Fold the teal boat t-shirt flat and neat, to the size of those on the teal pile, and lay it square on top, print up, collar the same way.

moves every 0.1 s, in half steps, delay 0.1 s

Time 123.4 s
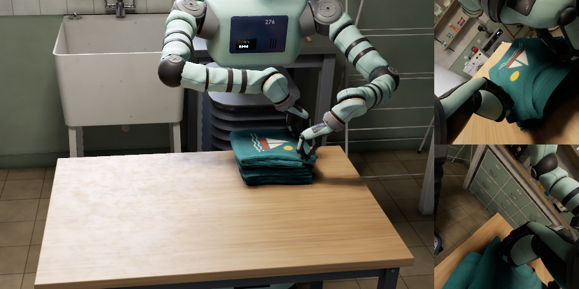C526 R567706690496600499599504513000t513535602i518548604m504548603e474652682 L572706656494600499599506514000t513462601i518455604m504453603e636670719

Rm500498500 L499500502t501494498i499505498m500502500
Rt502508497i499492497 Li499506498
Rt502509497i500491497m500497499 Lt502493498
Lm500502500
L499500502
Ri499491497 Lt502492497i500507498
Rt501510496 Li500507497m500502499
hold
Lt502491496i499507497m500502499
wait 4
R497494501t502509497 L499492502t502492497
R497486501i499492497m500498500 L499486502t502497499i500504499m500499501
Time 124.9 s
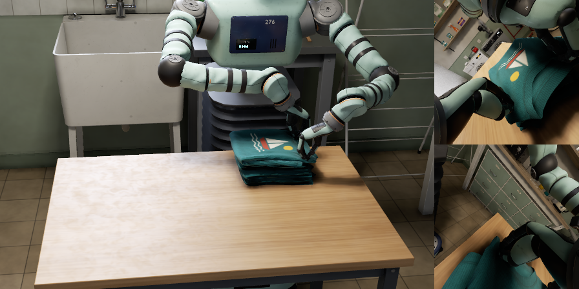C526 R567706690496600499599504513000t513535602i518547605m504546603e474652682 L572706657494600499599506514000t512461602i517455604m503456603e636670719

R497484501t501505498i499494498m500499500 L497484501t501505501i501499500m500496501
R499486502t500497501i499500500m500503501 L497486501t501510503i501495501m500494502
Rt500491501i500505500m500506501 L499490502t500511502i500494500m500493501
Rt500492502i500504500m500505501 L501494503t500508502i500495501m500496501
R502498504499500502500t500490502i500507501m500506501 L501498503499500502500t500507500i500495500m500495500
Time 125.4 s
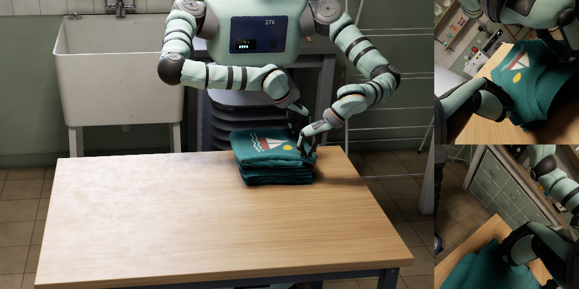C526 R567704690496600499599504513002t513533603i517548605m504548604e474650682 L572704656495600499599505514005t513469604i518451605m503451605e636669718

R502498504500500504500t500495501i500504501m500503501 L502498501498500503500t500503500m500498500
R503498502500500504500t500494500i500506500m500505500 L503498502500500504500t500505500i500496500m500496500
R505498503500500504500t500499500i500501500m500501500 L504498505500500504500t500503500
R505498503499500506500t500495500i500505500m500505500 L504498505499500506500t500505500i500496500m500495500
R505498503499500506500t500498500i500501500m500502500 L503500502499500506500t500503500m500497500
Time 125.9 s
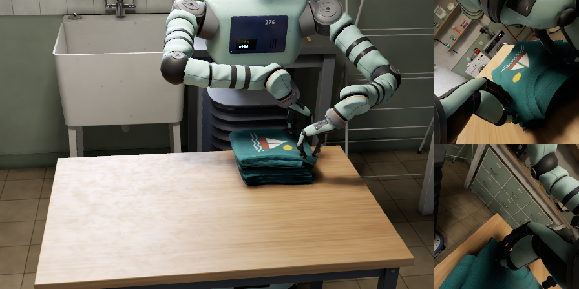C526 R568704690492600499599508513019t512523605i518555605m503555605e476649681 L573704656491600499599509514018t512476604i518445605m503445605e637670720

R507500504499500506500t500494500i500506500m500506500 L503500502500500507500t500504500i500496500m500496500
R507500504499500509500t500499500i500501500m500501500 L505500503499500509500
R507498504499500509500t500494500i500506500m500506500 L505500503498500508500t500504500i500496500m500496500
R507498504498500508500t500499500i500501500m500501500 L505498503498500508500m500498500
R507500504498500508500t500494500i500506500m500506500 L505498503499500509500t500505500i500496500m500496500
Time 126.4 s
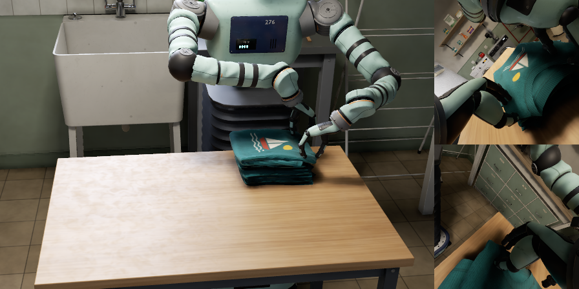C526 R570704691485599498598515513028t512519605i518560606m503559605e482647681 L574704657484599498598516513028t512481604i518441605m503440605e638672722

R505500503498500508500t500499500i500501500m500501500 L505500503499500509500t500503500m500498500
R505500503499500509500t500494500i500506500m500506500 L505500503499500509500t500504500i500496500m500496500
R505500503499500509500t501499500i500501500m500501500 L503500502498500508500i500498500
R506500501498500508500t501493500i500506500m500506500 L503500502498500508500t501504500i500496500m500495500
R505500503498500508500t500499500i500501500m500501500 L503500502499500509500i500498500m500498500
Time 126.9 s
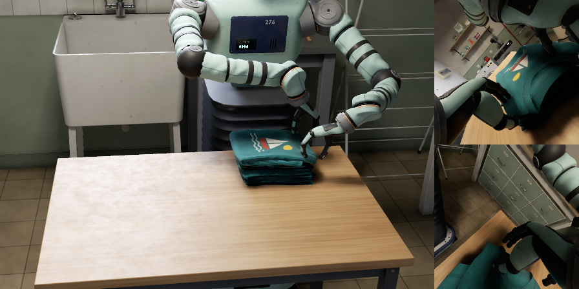C526 R572705691476597497596524513039t512514605i518565606m503565605e488644681 L576705657476597496596525513038t512486604i518435605m503436605e639675725

R503500502499500509500t500493500i500506500m500506500 L502502504499500509500t500505500i500495500m500496500
R502500504499500509500t500499500i500501500m500501500 L501502503498500508500t500502500i500498500m500498500
R502500504498500508500t500493500i500506500m500507500 L501500503499500506500t500504500i500495500m500496500
R501502503498500508500t500498500i500502500m500502500 L499500502500500504500t500503500i500497500
R499502502499500506500t500495500i500505500m500505500 L499502502500500504500
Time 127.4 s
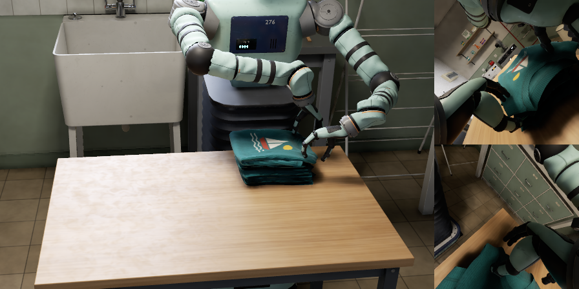C526 R573706691468595496594532513049t513509605i518570606m503570606e494642682 L577706657468595495594532513046t513490604i518431605m503431605e639678727

R499504502500500504500 L499504502499500506500
R499506502499500506500 L499506502
R499508502499500506500 L498506503500500504500
R499508502499500506500t500499500m500501500 L498506503500500504500
R498508503499500506500i500501500 L497506501500500504500
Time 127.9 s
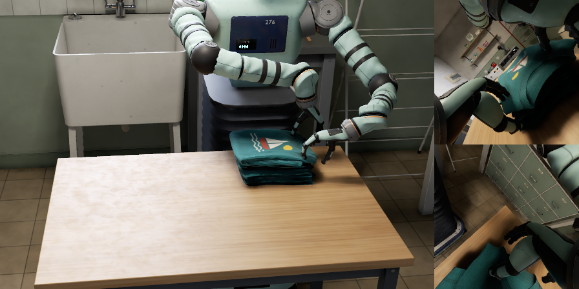C526 R573708691462593495592538512058t513504605i518575606m503575606e498642682 L577708657463593495592537513051t512492604i518429605m503429605e638680728

R496506502499500506500 L497506501500500504500
R497504501499500506500t500501500i500499500m500499500 L498504503498500503500t500498500i500501500
R499500502499500506500t500503500 L498502503498500503500t500499500i500502500m500502500
R497498501499500506500t500501500i500500499m500498500 L497502501500500504500t500497500i500503500m501503500
R496498500498500508500m500499500 L496500500500500507500t500496500m501501500
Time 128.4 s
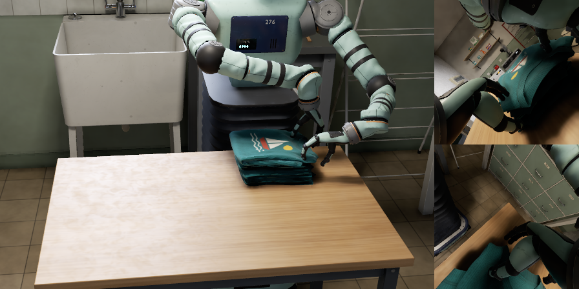C526 R573710691456590494589544512059t512503605i518575606m503575606e501642683 L577709657459591494590542512050t513492604i518429605m503428605e637682729

R495498501499500509500t501506500i500497500m500497500 L495500501500500507500t501491500i500505500m500503500
R495498501499500509500t500503500i500496501m500496500 L495500501499500506500t500498500i500503500m500504500
R495498501498500508500t500503500i500494501m500495500 L493500503499500506500t500496500i500504500m500502500
R493498500499500506500t500503500i500496500 L493500503499500506500t500501500i500502500m500501501
R493498500499500506500i500499500m500499500 L495500501499500506500t500499500
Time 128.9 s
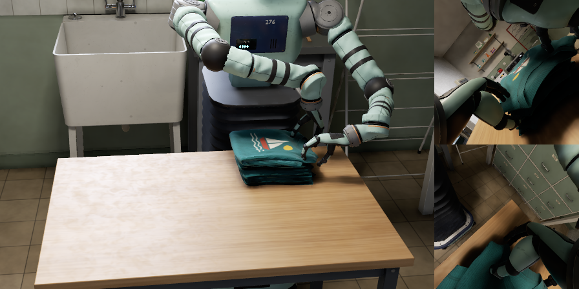C526 R572710691449586493585551511051t512507605i518571606m503570606e505640684 L576709657452588493587548512041t513486604i518433605m503432605e636684730

R493498500499500506500t501509499i500496499m500497499 L493498500t500494499i500504500m500502500
Rt500503500i500496500m500496500 Lt500498500i500505500m500504500
R493496503501500498500t500504500m500496500 L492498502m500505500
R492494502501500494500t500503500i500498500m500499500 L492498502500500496500t500500501i500501500m500500501
R493494500501500491500t500501500i500498500m500498500 L493496500502500489500t500494499i500504499m500501500
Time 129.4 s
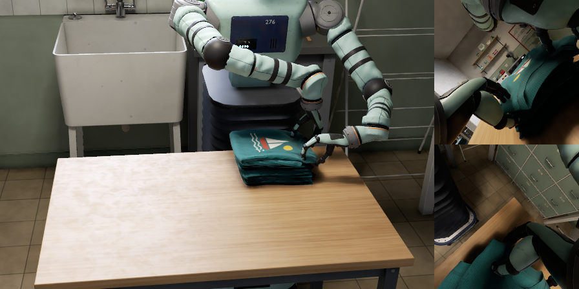C526 R571710691446584493583554511041t512512605i518566605m503566605e505639685 L575709657449586493585551512035t513483604i518436605m503435605e635685730

R493492500500500488500t500504500i500495500m500495500 L493494500501500487500t500497500i500504500m500504500
R493492500502500485500t500504500 L493494500502500485500
R493492500503500483500t501503500i500498500m500499500 L495494501504500481500t500499501i500503501m500504501
R493492500503500483500t501510498i500494498m500497499 L495494501502500480500i500503500m500504501
R493492500503500483500t501515497i500490498m500495499 L495494501501500482500t500495499i500503499m500501500
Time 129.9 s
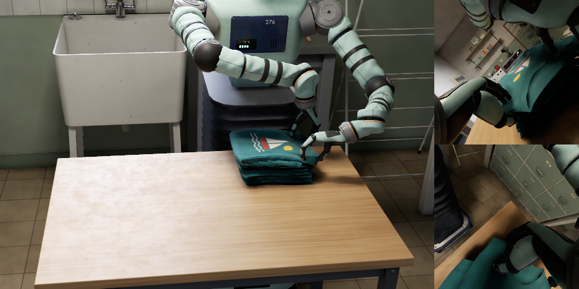C526 R570709691457590494589544512033t512516605i518561606m503562605e498640682 L574708657460591494591541513028t513480604i518440605m503439605e636681728

R493492500503500483500t501515497 L495496501503500483500t501488497i500508498m500504499
R493492500503500483500m500494499 L495496501503502483500t501483495i500511497m500505498
R493494500501500482500t501509498i500495499m500493498 L492494502503502483500m500504499
R491494499501500482500t501507498i499495499m500492498 L492496502503500483500m500503500
R491494499502500480500 L495496501502500480500t500498500i500502500m500500501
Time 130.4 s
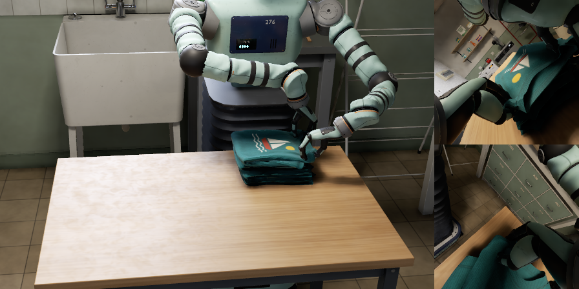C526 R569707691472596496595528513011t513531602i518551603m504558605e488644681 L573707657474597497596526513006t513467601i518449603m503446603e637676724

R493494500503500479500t500499501i500500501m500496500 L495496501502500480500m500500501
R493496500503502479500t500496502i500502501m500498500 L495496501502500480500t500499500i499503500m500501501
R495496501502500480500t500497502i500501501 L497496501503500483500t500500501i500502500
R496496502503500488500t500497502m500499501 L497498501502500489500t500502501i500500501m500500501
Rt500497501i500501501m500500501 L499498502t500503502i500499501m500499501
